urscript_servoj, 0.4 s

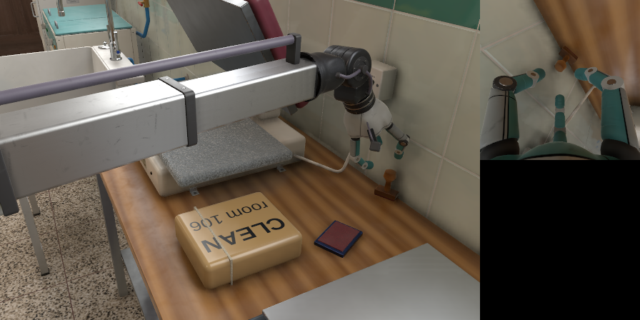R joints -10 214 216 -6 -59 -108, 1036 151 126, 53 0 -85, -42 87 -26, 54, tips 0 -35 147, 30 17 147, -30 17 147. Torso joints 706. Camera 399 -442 573, 39 78 -50, 90 -45 0
servoj([-0.1755, 0.214, 0.216, -0.1105, -1.0270, -1.8774])
rq_move(158)
set_thumb([0.000, -0.035, 0.147])
set_index([0.030, 0.017, 0.147])
set_middle([-0.030, 0.017, 0.147])
set_torso([0.706])

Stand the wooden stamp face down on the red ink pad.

servoj([-0.1764, 0.213, 0.215, -0.1152, -1.0115, -1.8743])
rq_move(157)
set_thumb([0.000, -0.035, 0.146])
set_index([0.031, 0.018, 0.147])
set_middle([-0.031, 0.018, 0.147])
set_torso([0.683])
